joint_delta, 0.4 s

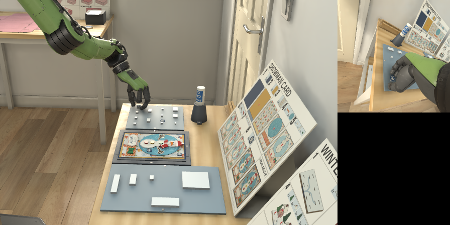R joints -4 34 71 -81 111, 302 -532 15, 0 0 -100, -38 -92 0, 25, tips 15 27 124, 24 67 125, 6 67 125, -10 40 66. Torso joints 854. Base. Camera -997 -782 645, 89 9 -45, 11 -99 2

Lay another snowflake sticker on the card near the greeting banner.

R500500500501500490t500505500i500495500m500495500r500500500 B500500500
